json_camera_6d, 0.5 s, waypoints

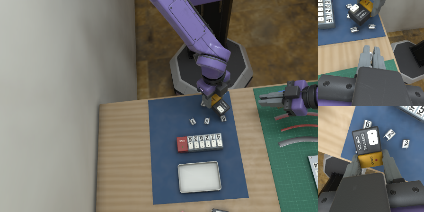R 183 -24 897, 18 50 85, -79 59 -19, 44. L 334 -17 849, -70 5 71, 29 -89 35, 8. Camera 1680, -13 -40 -91
{"right": {"position": [0.183, -0.024, 0.897], "rotation": [0.593, 0.632, -0.499, -0.785, 0.590, -0.188], "gripper": 0.044}, "left": {"position": [0.334, -0.017, 0.849], "rotation": [-0.654, -0.452, -0.607, 0.289, -0.890, 0.352], "gripper": 0.008}}

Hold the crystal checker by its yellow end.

{"right": {"position": [0.236, -0.034, 0.904], "rotation": [0.858, 0.340, -0.386, -0.469, 0.825, -0.315], "gripper": 0.034}, "left": {"position": [0.334, -0.017, 0.849], "rotation": [-0.653, -0.452, -0.608, 0.289, -0.890, 0.352], "gripper": 0.000}}
